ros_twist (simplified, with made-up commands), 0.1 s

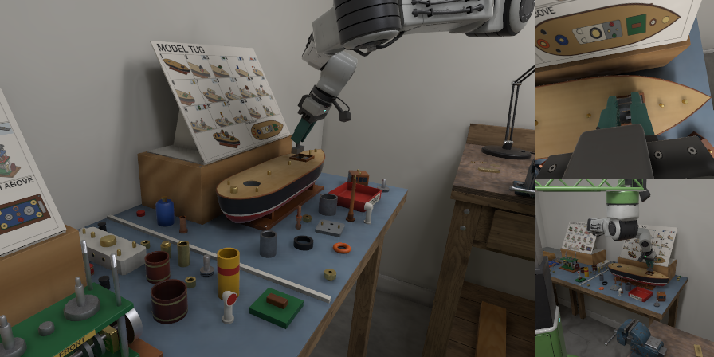R 617 314 163, 35 32 -88, 68 -73 0, 19. Base. Camera -320 697 376, 90 -28 -32, -29 -96 3

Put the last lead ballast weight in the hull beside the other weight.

twist: {linear: {x: 0.000, y: 0.000, z: -0.007}, angular: {x: 0.00, y: 0.00, z: 0.00}}
gripper: {position: 0.000}
cmd_vel: {linear: {x: 0.000, y: 0.000}, angular: {z: 0.00}}
